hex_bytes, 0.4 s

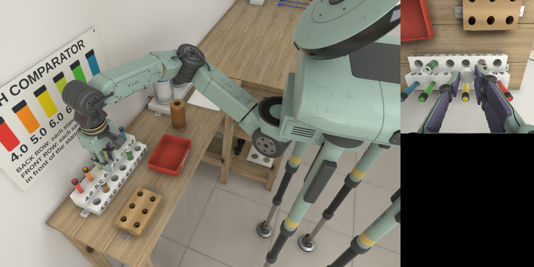R -284 634 483, -5 100 3, -41 0 -91, 26. Base. Camera 767, -1 73 68, 100 1 0

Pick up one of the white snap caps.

7B49D386C800800800FF3800800800
